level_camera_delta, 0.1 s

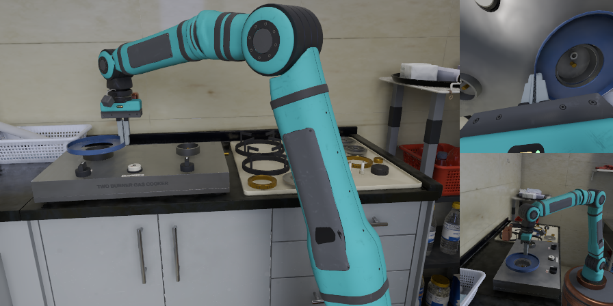R -320 285 1040, 0 100 0, -99 0 -10, 3. Camera 402, 0 30 95, 100 2 0

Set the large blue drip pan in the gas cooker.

R500501500500500500497
